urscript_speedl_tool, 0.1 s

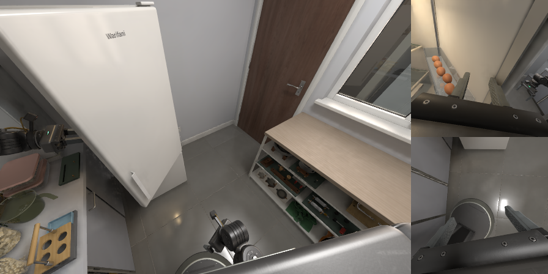R 41 773 141, -29 94 17, 63 5 78, 110. L -481 384 410, 84 26 47, 49 0 -87, 44. Base. Camera 975, 0 70 72, 100 0 0

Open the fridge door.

speedl(in_tool([0.000, 0.000, 0.000, 0.00, 0.00, 0.00]), a=5) # right
rq_move(0) # right
speedl(in_tool([0.029, 0.148, 0.115, -0.04, -0.01, 0.02]), a=5) # left
rq_move(153) # left
set_base([0.000, 0.000, 0.00])
